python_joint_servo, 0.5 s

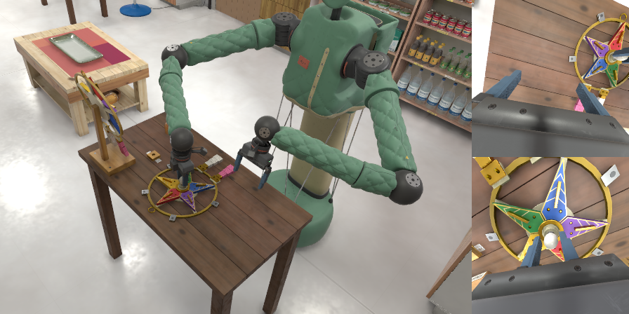R joints 80 26 -92 85 -99 83 -109, 855 -32 66, 0 0 -100, 20 98 0, 36. L joints 65 49 -66 120 -117 94 69, 724 195 176, 28 -2 -96, 9 -100 4, 110. Torso joints 681. Base. Camera 1505 829 1159, -55 -50 -66, -72 69 8
right.servo_j([1.403, 0.451, -1.600, 1.490, -1.721, 1.451, -1.894])
right.gripper.move(0.036)
left.servo_j([1.139, 0.857, -1.146, 2.092, -2.035, 1.641, 1.209])
left.gripper.move(0.110)
torso.move(0.681)
base.move(0.000, 0.000, 0.000)

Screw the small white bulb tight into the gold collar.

right.servo_j([1.421, 0.451, -1.626, 1.490, -1.703, 1.438, -2.589])
